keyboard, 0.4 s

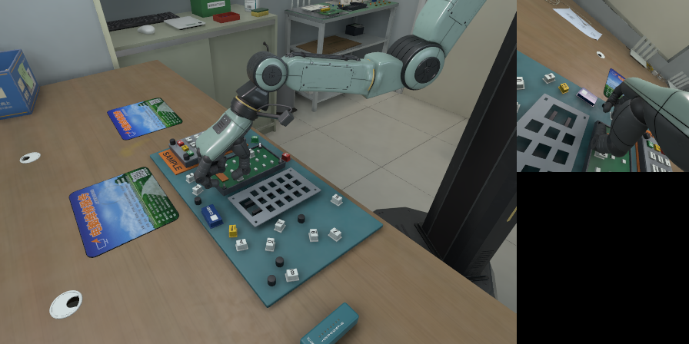R -88 470 557, 0 100 1, -88 1 -47, 17, tips 22 31 129, 23 80 130, 8 53 86, -13 49 77. Base. Camera 522, -2 62 78, 100 2 0

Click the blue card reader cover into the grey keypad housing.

> a26 f12 s59 k1 e3 x1 ring 0 0 1
